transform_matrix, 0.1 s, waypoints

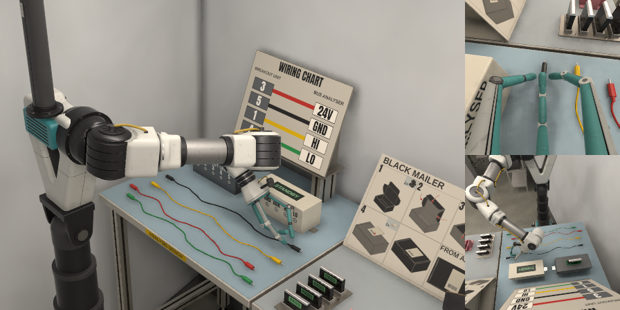R 560 -284 869, 11 -70 -71, -91 21 -35, 32, tips 0 -22 200, 19 11 200, 20 -11 176. Camera -711 -1419 2122, 59 64 -49, 74 -67 1
matrix: -0.393 -0.912 0.115 0.560 -0.686 0.208 -0.697 -0.284 0.612 -0.353 -0.708 0.869; gripper: 0.032; thumb: 0.000 -0.022 0.200; index: 0.019 0.011 0.200; middle: 0.020 -0.011 0.176

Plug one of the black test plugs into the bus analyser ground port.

matrix: -0.384 -0.916 0.120 0.562 -0.695 0.201 -0.691 -0.297 0.608 -0.348 -0.713 0.854; gripper: 0.031; index: 0.020 0.011 0.200; middle: 0.019 -0.011 0.177
